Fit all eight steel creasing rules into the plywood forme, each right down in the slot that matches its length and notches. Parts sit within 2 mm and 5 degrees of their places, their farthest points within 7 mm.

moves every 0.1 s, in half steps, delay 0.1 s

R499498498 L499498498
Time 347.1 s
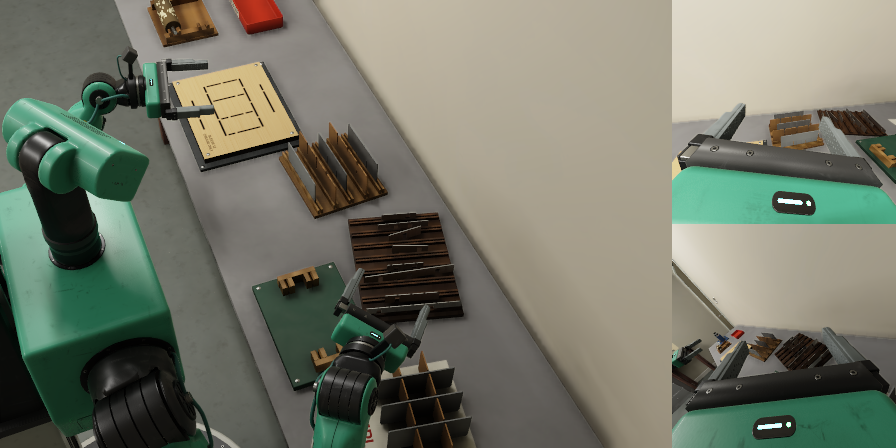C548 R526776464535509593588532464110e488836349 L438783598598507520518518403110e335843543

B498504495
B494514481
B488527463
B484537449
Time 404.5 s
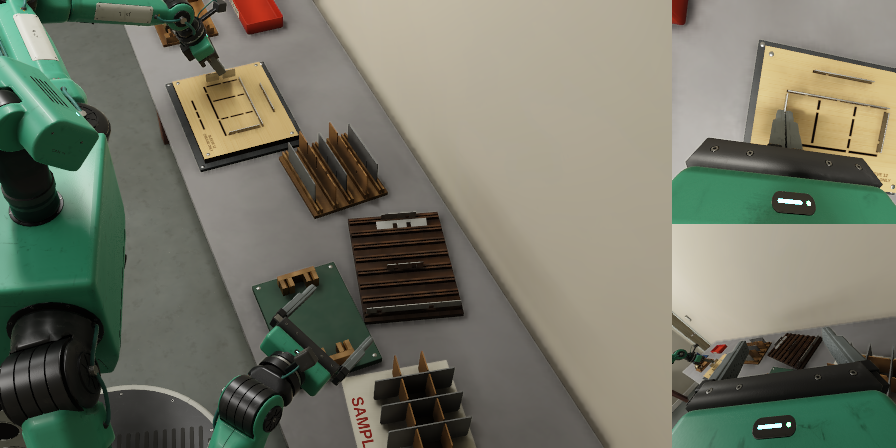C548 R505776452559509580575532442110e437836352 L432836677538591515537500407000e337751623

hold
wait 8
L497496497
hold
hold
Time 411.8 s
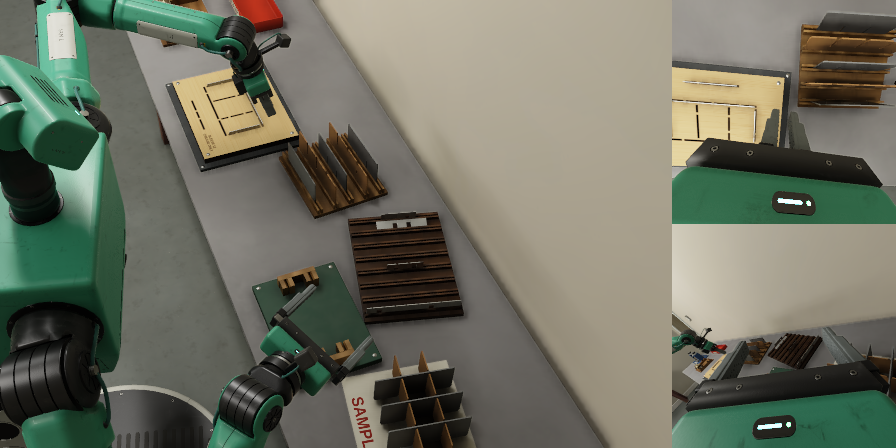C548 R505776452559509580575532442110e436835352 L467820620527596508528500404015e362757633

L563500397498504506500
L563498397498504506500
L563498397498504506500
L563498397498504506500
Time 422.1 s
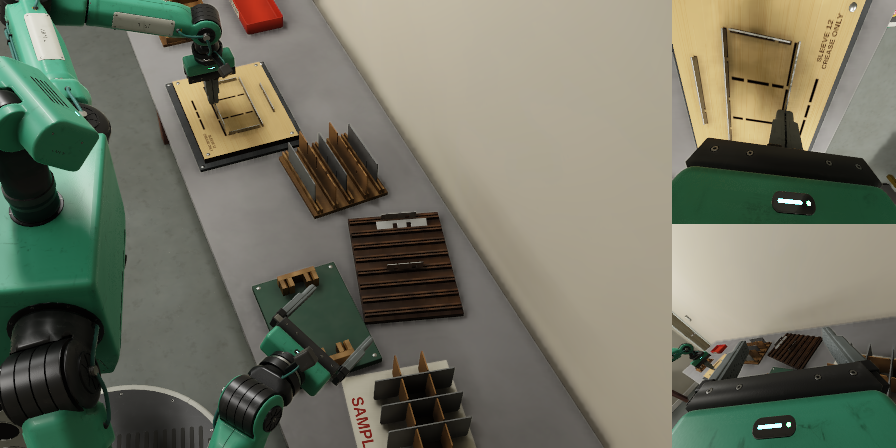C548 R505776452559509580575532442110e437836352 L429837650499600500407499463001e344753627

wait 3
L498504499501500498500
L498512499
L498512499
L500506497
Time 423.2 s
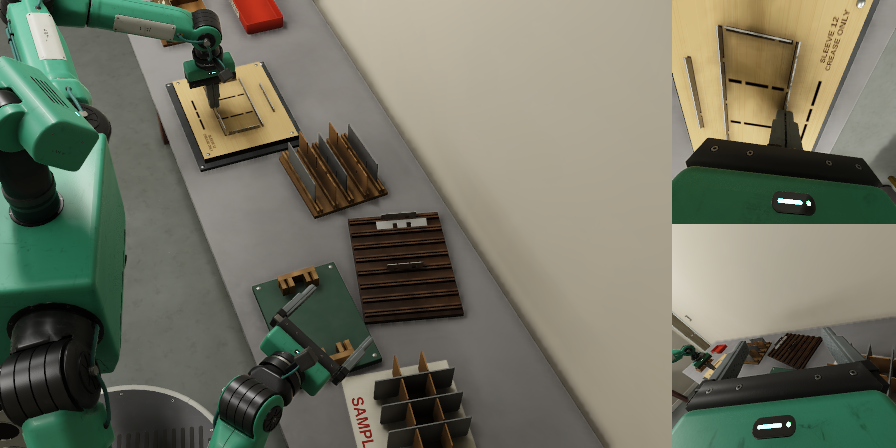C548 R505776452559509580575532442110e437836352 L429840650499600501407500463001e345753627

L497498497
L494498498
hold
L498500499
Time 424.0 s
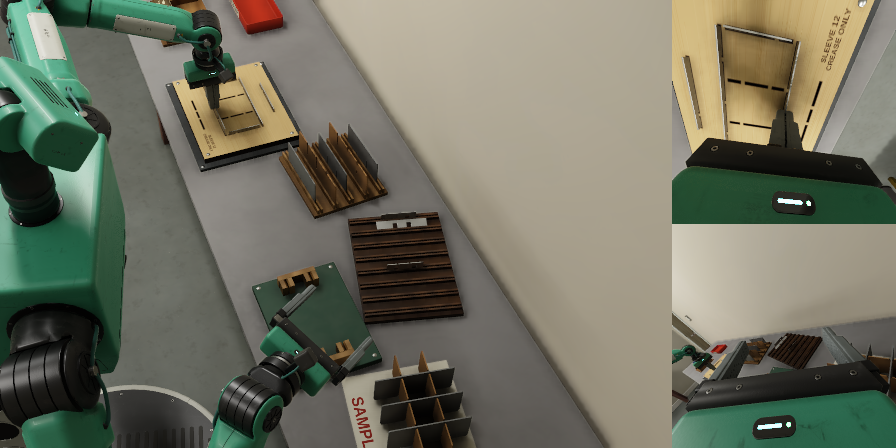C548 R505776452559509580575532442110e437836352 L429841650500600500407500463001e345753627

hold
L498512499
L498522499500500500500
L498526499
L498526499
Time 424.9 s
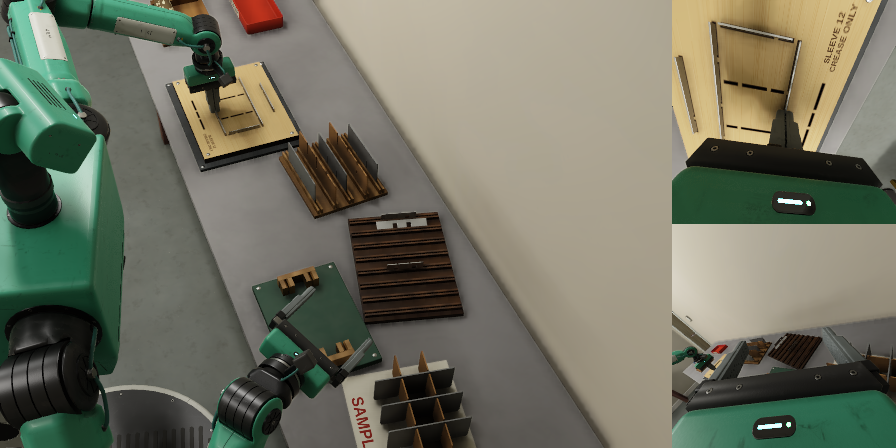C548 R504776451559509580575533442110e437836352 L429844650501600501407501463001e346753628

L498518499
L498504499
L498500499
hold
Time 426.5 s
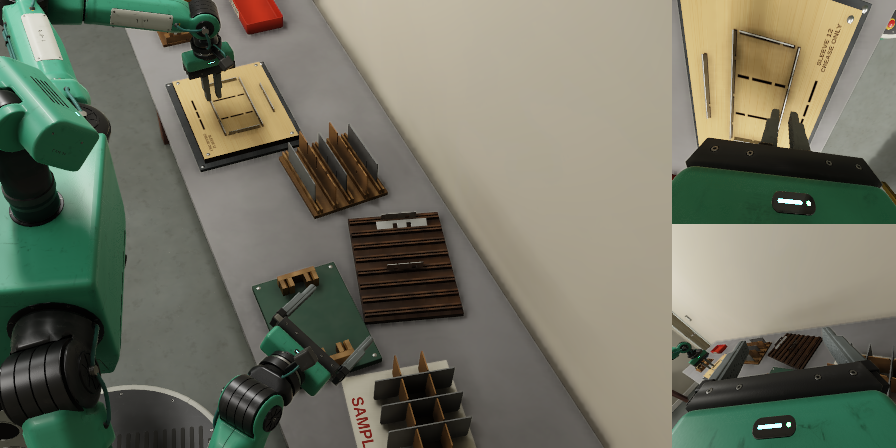C548 R505776452559509580575532442110e437836352 L430830649501600498410500456015e342753626

L561454428493476496500e529516516
L576480413493476496500
L582494409494476495500
L581498406494476495500
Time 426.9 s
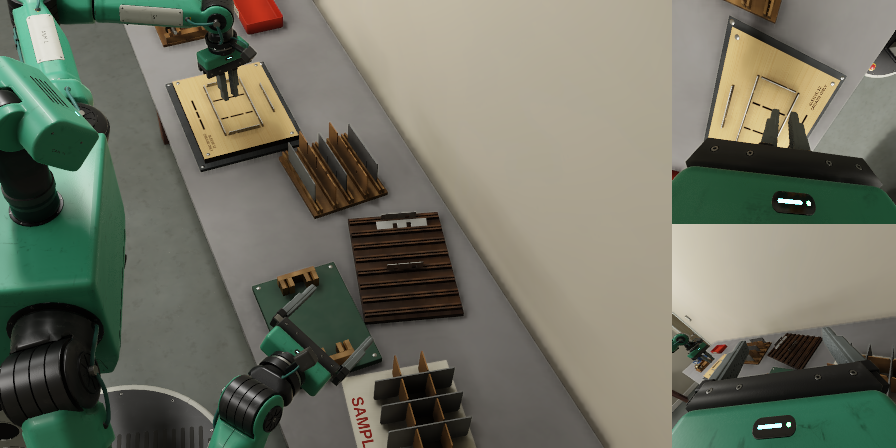C548 R505776452559509580575532442110e437836352 L444821633505600493420500440015e347755628

L580498408492474494500
L580498408494474492500
L581498406495476493500
L580498408495476493500
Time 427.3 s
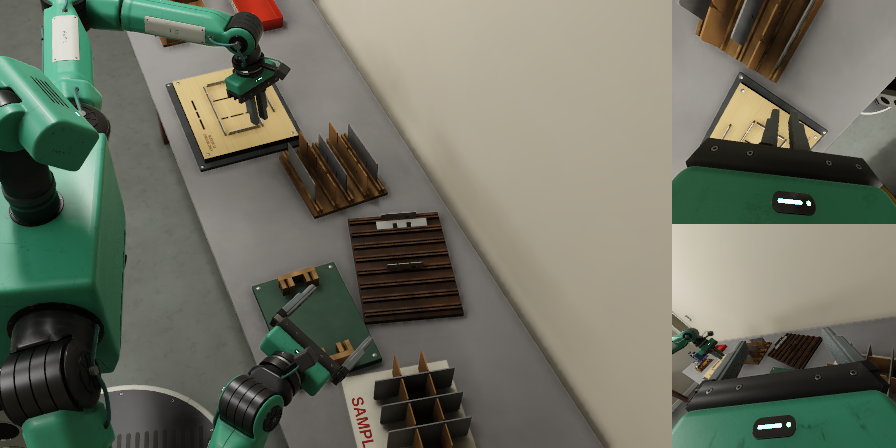C548 R505776452559509580575532442110e437836352 L462821613511599490432500426015e362759633

L582498409494476492500
L582498409495476491500
L580498408496476492500
L580498408496474492500
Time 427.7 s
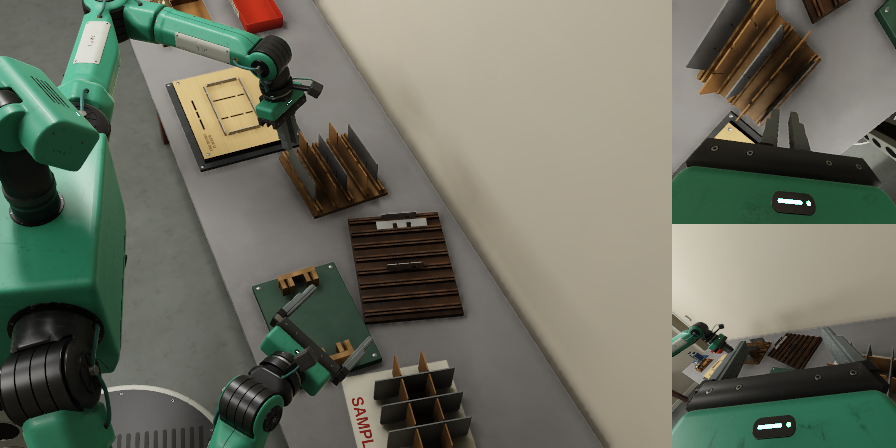C548 R505776452559509580575532442110e437836352 L480821593518598489447500415015e382766636

L582496409496474492500e610526489
L582496409496476492500e613518481
L580496411496476492500e612522473
L580498411496474492500
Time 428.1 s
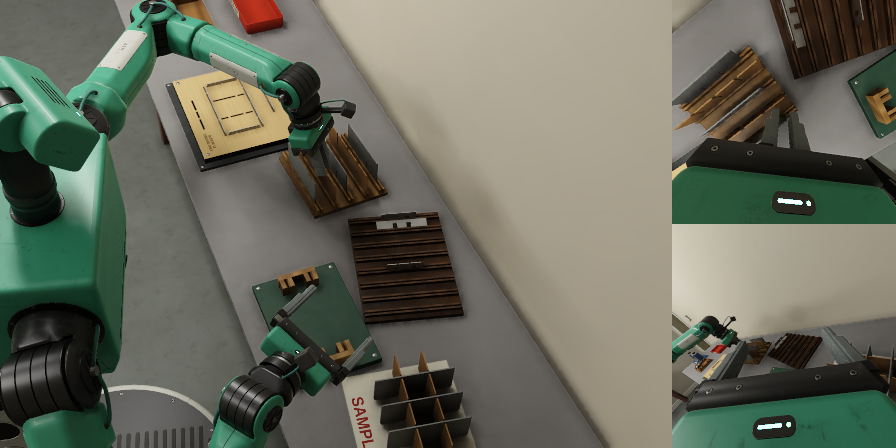C548 R505776452559509580575532442110e437836352 L499821573525596491464500407015e406772634

L579498412498476490500
L580498411498476490500
L579496412499476492500
L579496412499476492500
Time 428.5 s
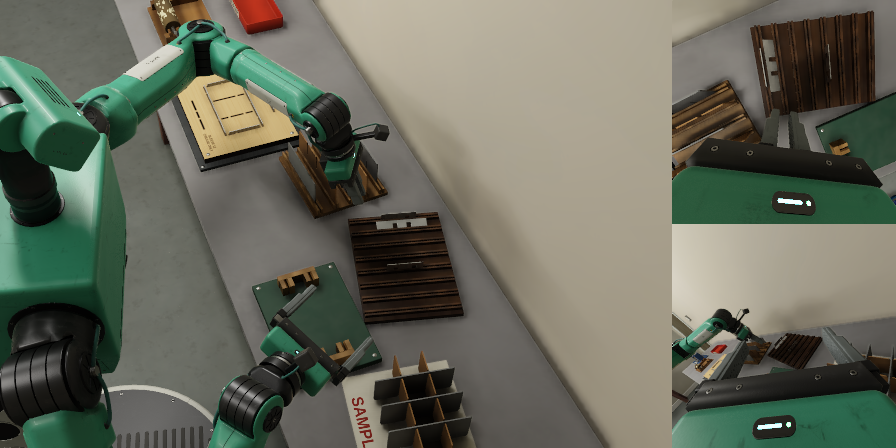C548 R505776452559509580575532442110e437836352 L519821551533594495484500401015e437778621

L579498412499476492500e601506427
L578502414500476490500
L572510422500476490500
L546534450501480493500
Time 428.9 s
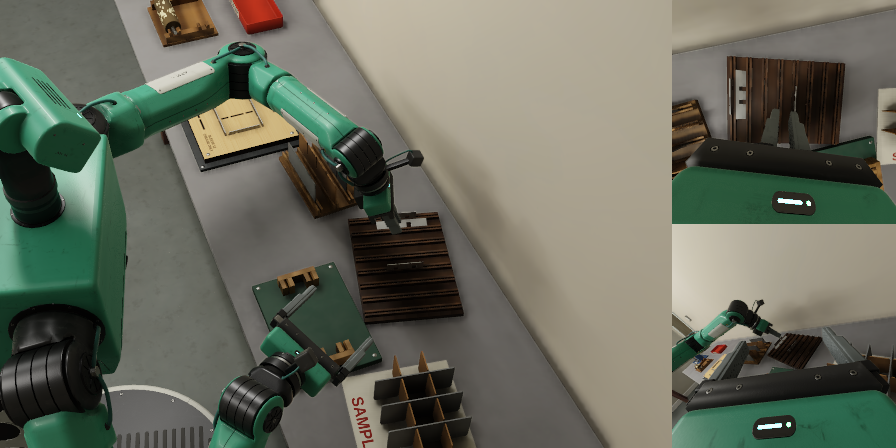C548 R505776452559509580575532442110e437836352 L535821535539592501501501400015e453780609

L518554481499484494500
L503550500499490494500
L497534503
L497516503
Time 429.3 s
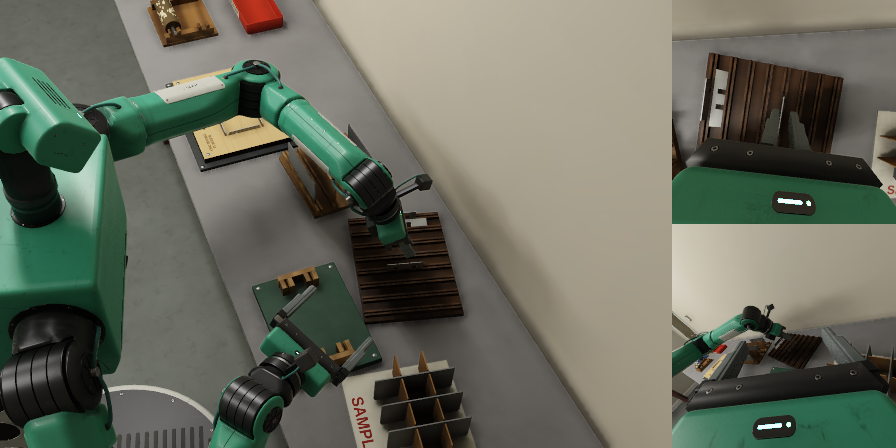C548 R505776452559509580575532442110e437836351 L539831530542591505511501401015e459785601

hold
hold
L497498500
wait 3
L497498503
hold
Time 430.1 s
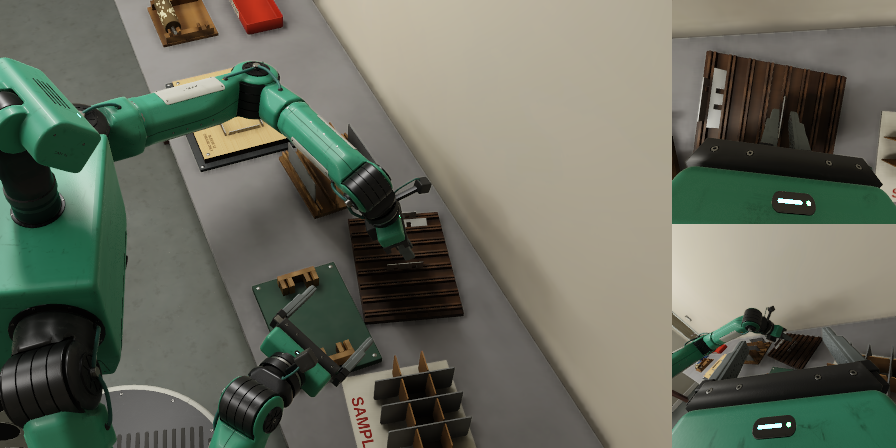C548 R505776452559509580575532442110e437836352 L539833530542591505511501401015e459786601

hold
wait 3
L498500499500498500500
hold
L497498500
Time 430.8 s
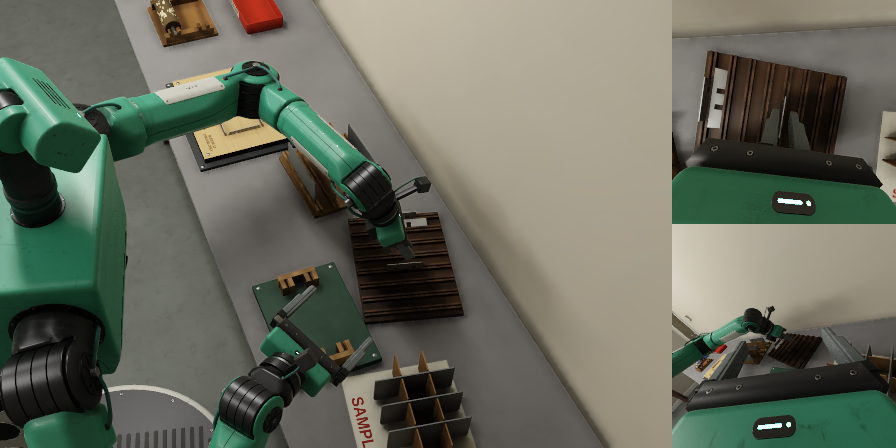C548 R505776452559509580575532442110e437836352 L539833530542591505511501401015e459786601

hold
hold
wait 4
L497516500
L498532499
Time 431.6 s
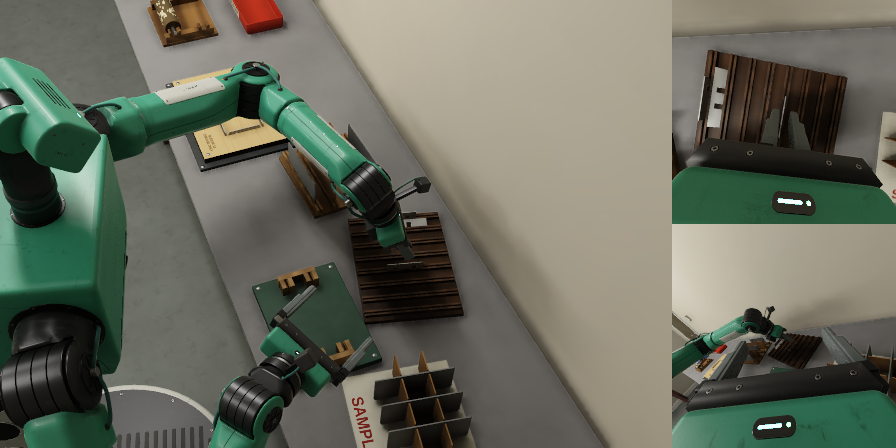C548 R505776452559509580575532442110e437836352 L539833530542591505512501401015e459786601

L498532499500502500500
L497522500
L497518500
L499516502
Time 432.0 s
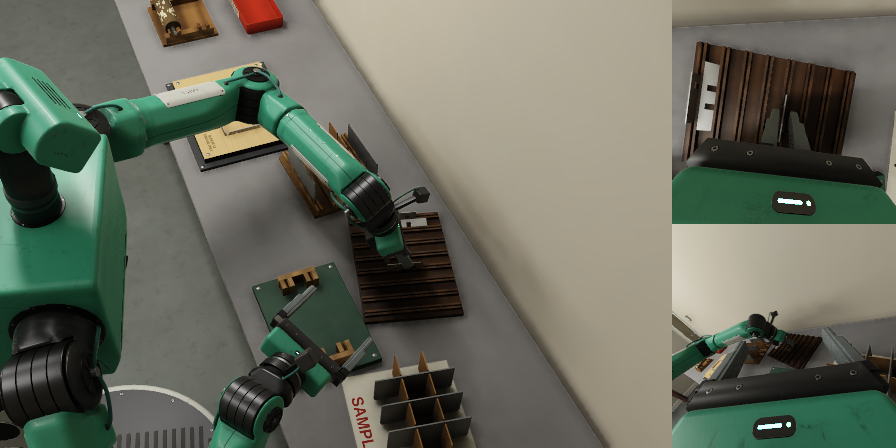C548 R505776452559509580575532442110e437836352 L539840530542591505511501401015e458789601

L499508502
hold
hold
L498498499500500500485
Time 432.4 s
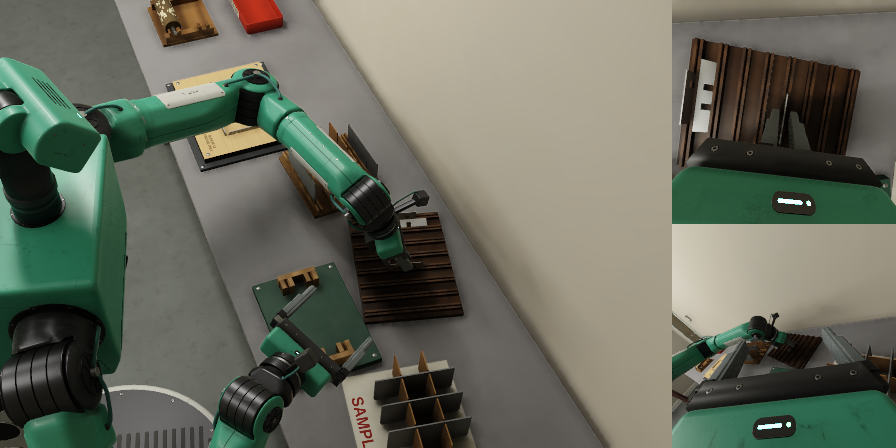C548 R505776452559509580575532442110e437836352 L539842530542591505511501401015e458790600

hold
hold
hold
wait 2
L497474500
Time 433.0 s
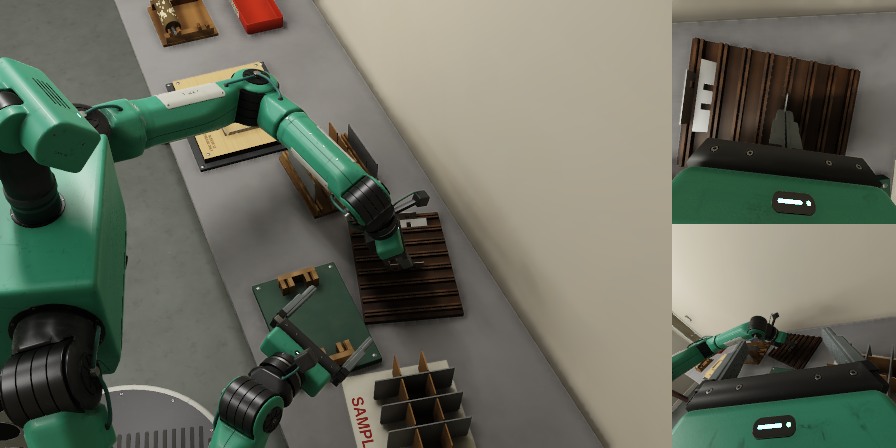C548 R505776452559509580575532442110e437836352 L539842530542591505511501401000e458790600

L497446500
L499418502500498500500
L495400503500496500500
L478400524500494500500e494450521
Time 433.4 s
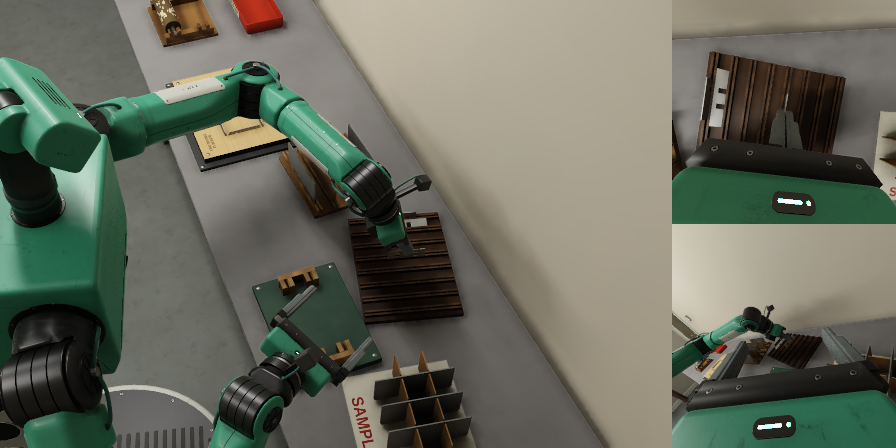C548 R505776452559509580575532442110e437836352 L539828530542591506512501401000e459786601

L458414548500494500500
L438448573500496500500
L427482590500496500500
L422498596499494502500
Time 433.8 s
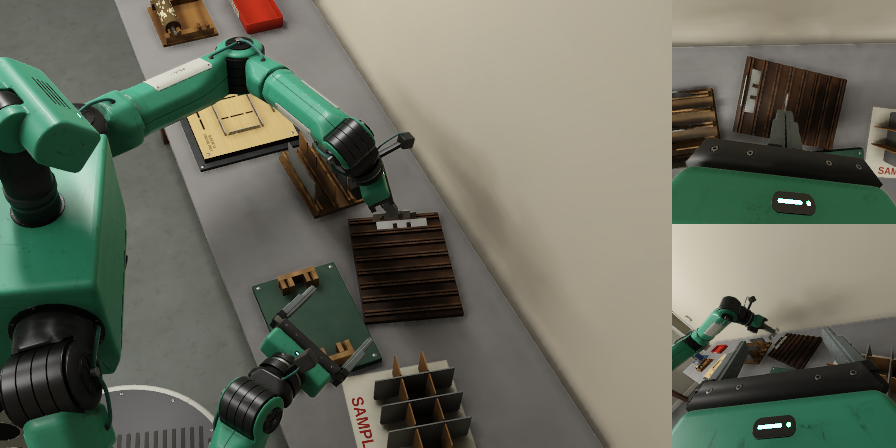C548 R505776452559509580575532442110e437836351 L529814543542591507516501401000e452777610

L420500595500494500500
L420500595500496500500
L420500595502496501500
L420498595502494501500
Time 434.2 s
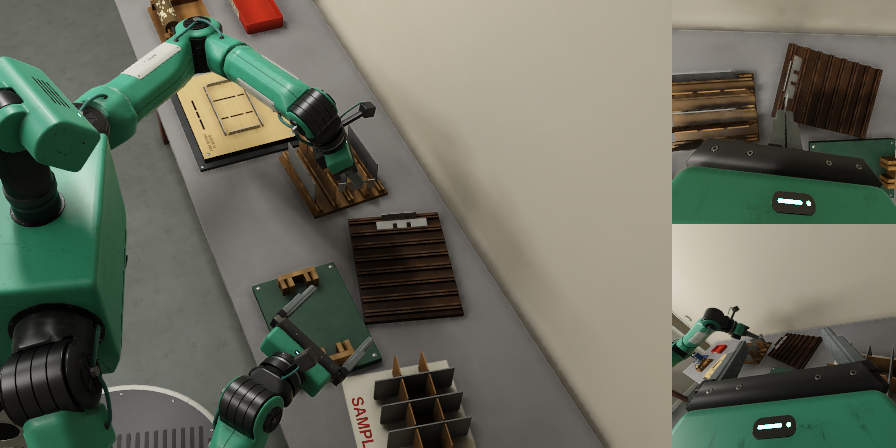C548 R505776452559509580575532442110e437836351 L512814564541591508520500402000e429776625

L420500595499494502500
L421498593499496502500
L419498594502494501500
L419498594
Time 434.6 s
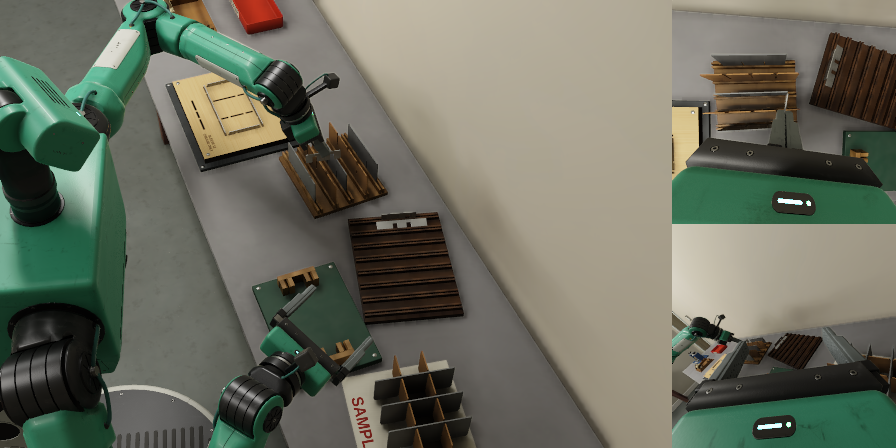C548 R505776452559509580575532442110e437836351 L495814585540591510523500403000e402771635

L423498592500496500500
L421498593500494500500
L420498595500494500500e379464484
L420498592500494500500
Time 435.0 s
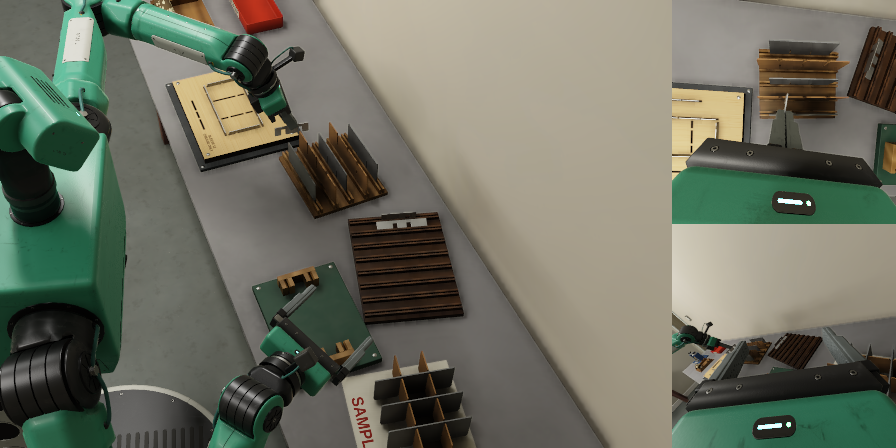C548 R505776452559509580575532442110e437836352 L475814609540591512528500404000e365760634

L423498592502494501500
L423498592500496503500
L421498591500496500500
L420498592500494500500e422482462
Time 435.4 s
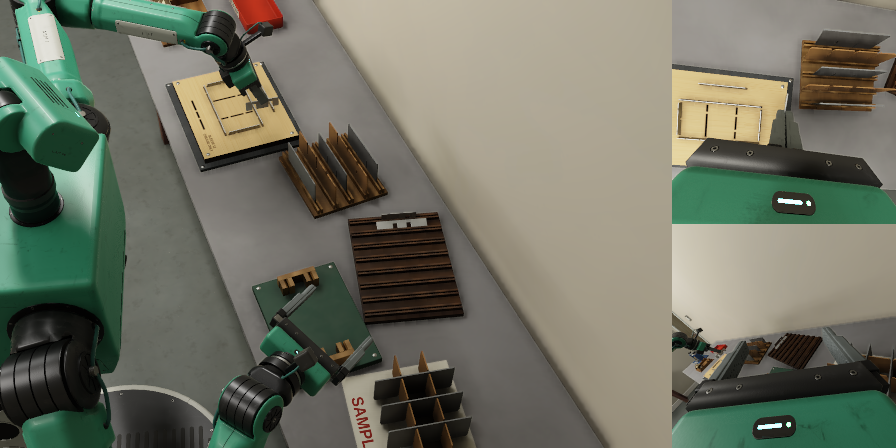C548 R505776452559509580575532442110e437836352 L460814627539591513531500405000e348755629

L424506587502494501500e437490467
L440540570500494500500
L458576548500494500500
L480582525
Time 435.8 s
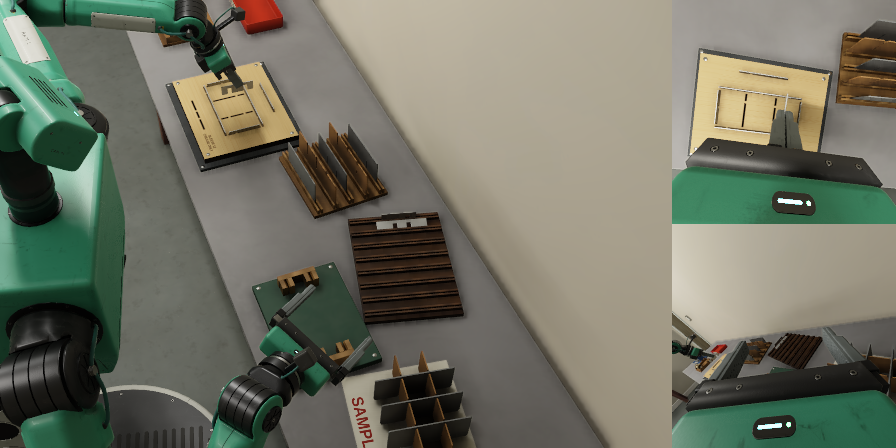C548 R505776452559509580575532442110e437836352 L445820644539591514535500406000e334751621

L492572506502498501500
L498550499
L498530496500498500500e508508506
L498512496
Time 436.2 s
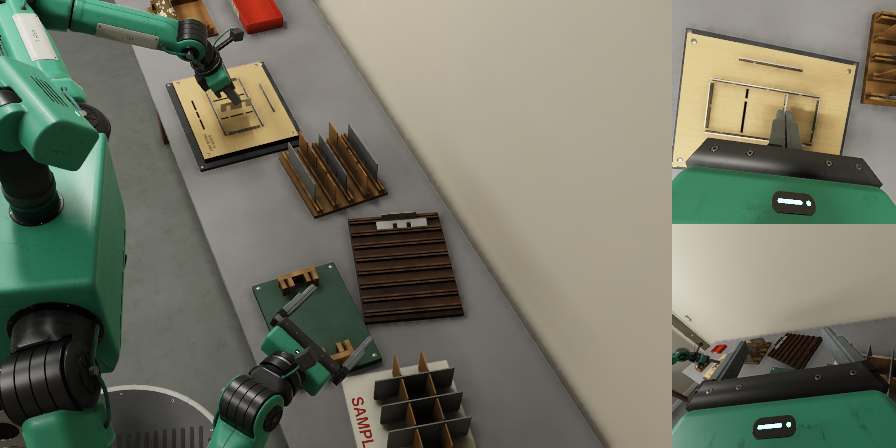C548 R505776452559510580575532442110e437836352 L444835647538591515536500407000e337751623

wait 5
L500496497
hold
hold
hold
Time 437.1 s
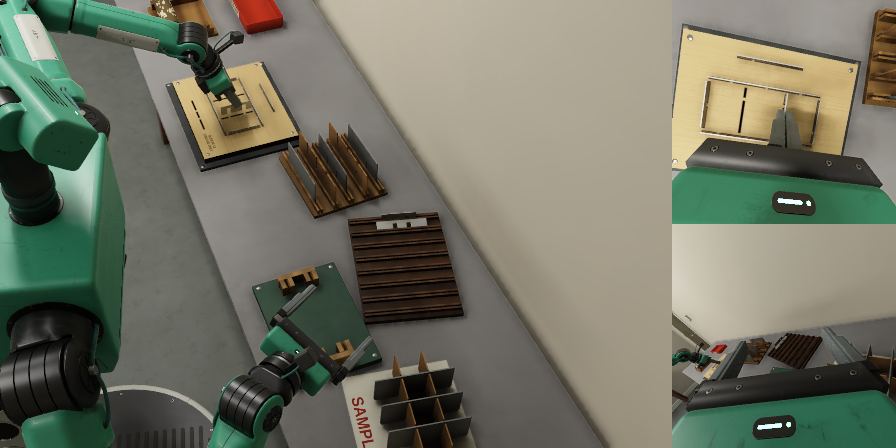C548 R505776452559509580575532442110e437835352 L444836646538591515537500407000e337752623

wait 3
L500504497
L500510497
L500510497
L497508497
L497506497
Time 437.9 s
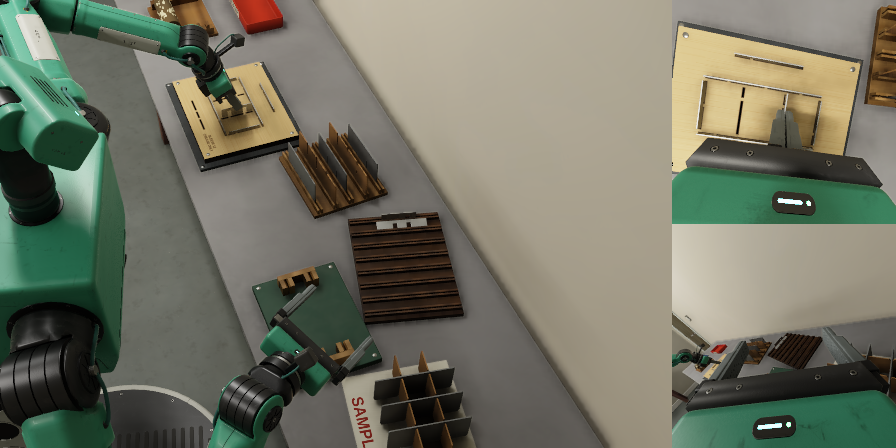C548 R505776452559509580575532442110e437835352 L444838646538591515537500407000e338752624

L498502499
L497500500
hold
L500500497
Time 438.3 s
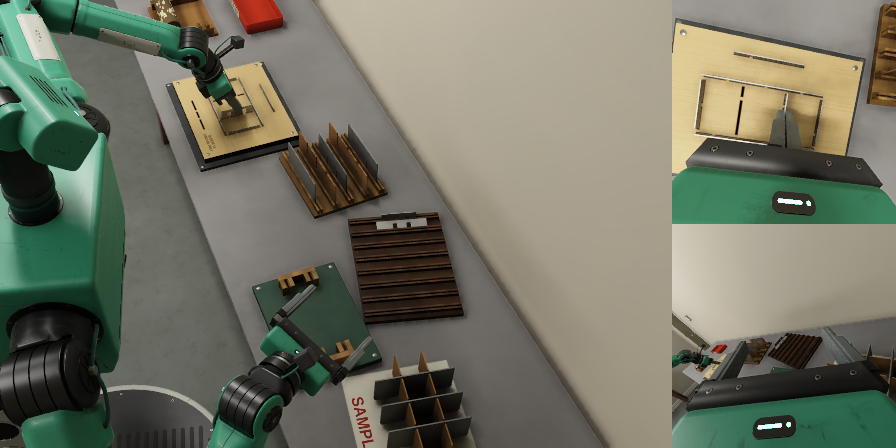C548 R505776452559509580575532442110e437835352 L444839646538591515537500407000e339752624

L499500494
hold
L498502499
L498508499
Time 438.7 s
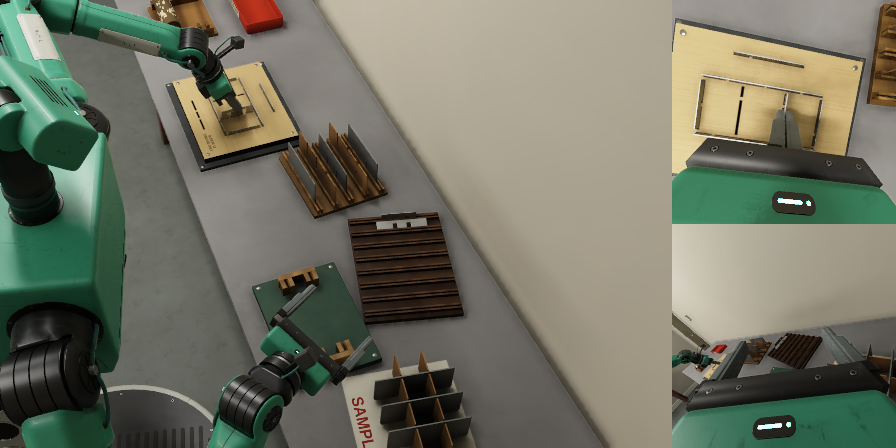C548 R505776452559509580575532442110e437835352 L444839646538591515537500407000e339752624

L498512499500500497500
hold
L497508497
hold
hold
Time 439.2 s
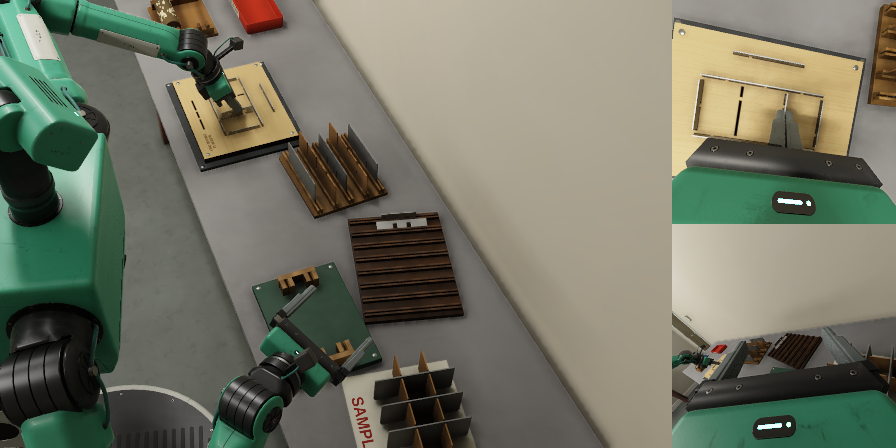C548 R505776452559509580575532442110e437835352 L444840646539591515537500407000e339752624

L498516499
L498524499
L501528498
L501532498
